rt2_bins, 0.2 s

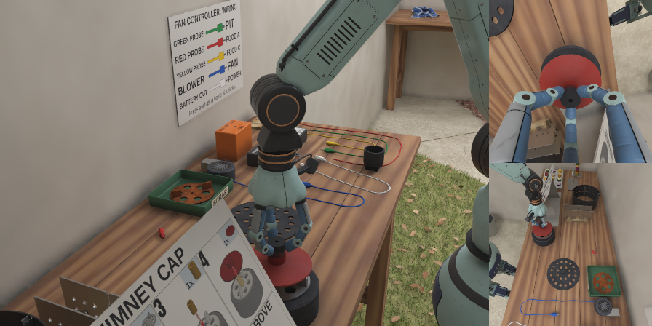R 316 218 137, 1 0 -100, -69 73 0, 24, tips 0 -20 146, 17 9 145, -18 11 146. Base. Camera 12 854 618, 45 -79 -42, -88 -48 -4

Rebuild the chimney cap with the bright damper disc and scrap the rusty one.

0 128 128 128 128 129 44 238 128 128 128 128 128 128 127 127 128 128 128 128
